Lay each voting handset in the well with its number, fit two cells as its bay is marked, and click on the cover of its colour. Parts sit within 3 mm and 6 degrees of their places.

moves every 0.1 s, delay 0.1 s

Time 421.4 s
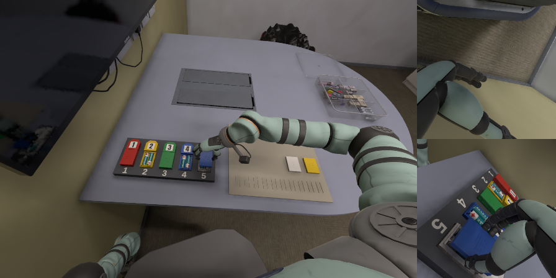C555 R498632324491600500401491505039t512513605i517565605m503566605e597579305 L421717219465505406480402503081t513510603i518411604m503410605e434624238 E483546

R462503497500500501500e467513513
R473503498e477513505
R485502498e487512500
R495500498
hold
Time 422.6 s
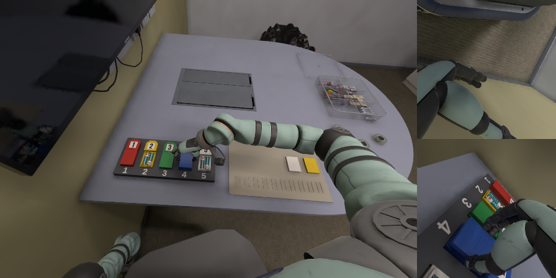C555 R483634323490600500401490505039t512513605i517565605m503566605e582587310 L421717219465505406480402503081t513510603i518411604m503410605e434624238 E483546

hold
R498498499500501500500
R497499498500502500500e497507497
R498501498e498510494
R499502499e498509495
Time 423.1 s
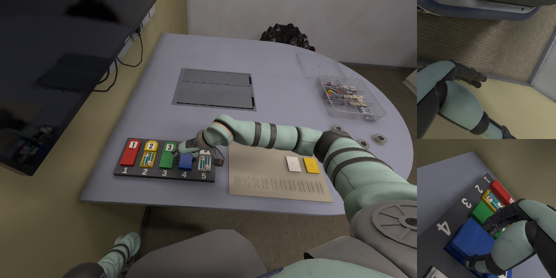C555 R483634323490600500401490507039t512513605i517565605m503566605e582589309 L421717219465505406480402503081t513510603i518411604m503410605e434624238 E483546

R500502500
R500501501
R499501501
R498502500
R497502499500500496500
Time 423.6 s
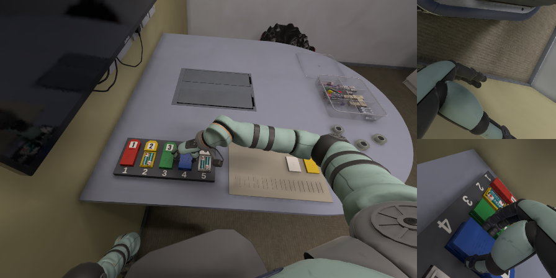C555 R482636324490600500401490507039t512513605i517565605m503566605e581591308 L421717219465505406480402503081t513510603i518411604m503410605e434624238 E483546

R498502499500500492500
R499501499500501494500
Rt505539485i500474492m500487497
hold
R500499499
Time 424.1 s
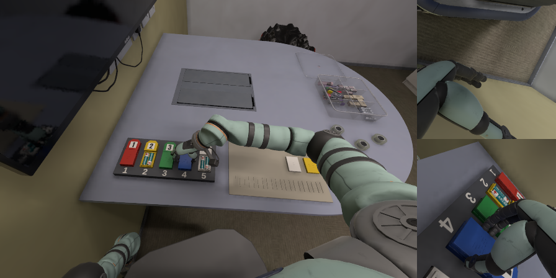C555 R482637324498600500400498508040t512513605i518565605m503566605e578590310 L421717219465505406480402503081t513510603i518411604m503410605e434624238 E483546

Rt503530491i499480495m500490498
Rt501510498i499493499m500496499
Rt500499500i499500500m500501500
R500500499t500499500i500501500
Rt500499500i500502500m500502500
Rt500499500i500502500m500502500
Rt501495500i500506500m500506500
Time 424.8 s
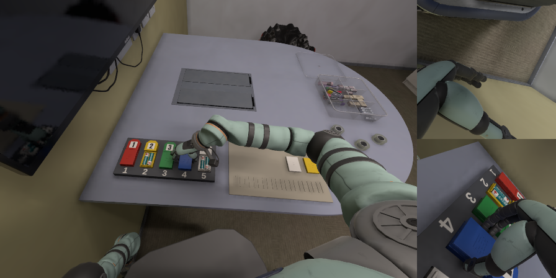C555 R482637324498600500400498508045t512510604i518567605m503568605e578590310 L421717219465505406480402503081t513510603i518411604m503410605e434624238 E483546

Rt501492500i500508500m500507500
Rt501495500i500505500m500504500
Rt500499500i500501500m501500500
Rm500499500
Rt500502500
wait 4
R500497499
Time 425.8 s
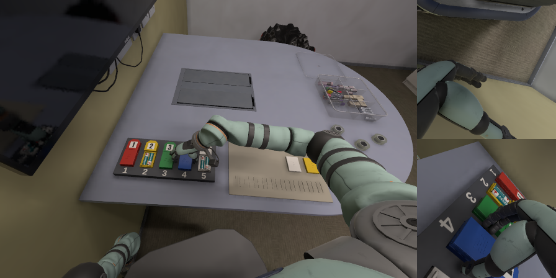C555 R482637323498600500400498508055t513506604i518573605m503573605e578590310 L421717219465505406480402503081t513510603i518411604m503410605e434624238 E483546

R500492498500499498500
R502487498500499496500
R507488498500499494500
R513492498500499493500
R516495499500499493500
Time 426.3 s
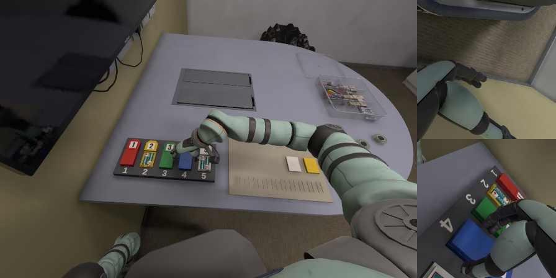C555 R484633323505600500400505506055t513506604i518573605m503573605e577587312 L421717219465505406480402503081t513510603i518411604m503410605e434624238 E483546

R516499499499499494500
R511503499
R505507499
R501509499
R501512499i499499500
